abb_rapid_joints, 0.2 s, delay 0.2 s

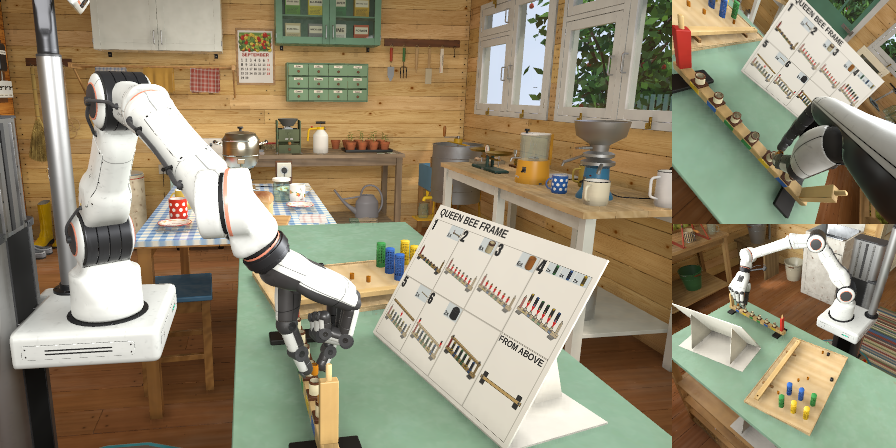R joints 61 29 83 18 78 -118, 475 -473 94, 0 -1 -100, 95 31 0, 0, tips 21 52 177, 23 80 178, 9 63 94, -15 59 84, -31 57 76. Torso joints 397. Base. Camera 386 -1229 486, 15 96 -23, 99 -15 1
MoveAbsJ [61.2,29.4,82.7,18.4,77.6,-118.1], vmax, fine, tool0;
g_MoveTo 0.0;
Set_thumb [21.1,51.6,176.8];
Set_index [22.7,79.8,178.1];
Set_middle [9.4,63.0,94.2];
Set_ring [-14.5,59.1,83.8];
Set_little [-30.9,57.4,75.8];
Set_torso [397.3];
Set_base [0.0,0.0,0.0];

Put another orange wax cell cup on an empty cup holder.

MoveAbsJ [61.0,29.5,83.5,19.1,76.6,-118.2], vmax, fine, tool0;
Set_thumb [23.1,57.6,174.8];
Set_index [23.7,75.8,177.1];
Set_middle [9.3,62.8,93.9];
Set_ring [-14.8,59.5,83.7];
Set_little [-30.3,57.3,75.6];
Set_base [0.1,0.2,0.0];
